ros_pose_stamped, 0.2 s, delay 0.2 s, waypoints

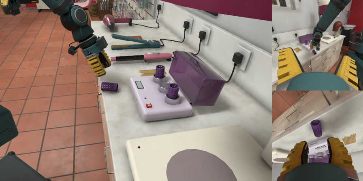R 502 -249 957, 19 -42 -89, 92 40 1, 48. L 460 98 1142, 2 -100 -7, -98 -1 -18, 87. Camera -20 -707 1304, 72 43 -54, 53 -85 3
right_pose: {position: {x: 0.5016, y: -0.2490, z: 0.9565}, orientation: {x: 0.535, y: 0.811, z: -0.126, w: 0.200}}
right_gripper: {position: 0.0479}
left_pose: {position: {x: 0.4602, y: 0.0978, z: 1.1423}, orientation: {x: 0.475, y: -0.556, z: 0.528, w: 0.432}}
left_gripper: {position: 0.0870}

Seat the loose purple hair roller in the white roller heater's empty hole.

right_pose: {position: {x: 0.4996, y: -0.2454, z: 0.9385}, orientation: {x: 0.518, y: 0.820, z: -0.132, w: 0.203}}
right_gripper: {position: 0.0465}
left_pose: {position: {x: 0.4603, y: 0.0976, z: 1.1423}, orientation: {x: 0.475, y: -0.556, z: 0.528, w: 0.432}}
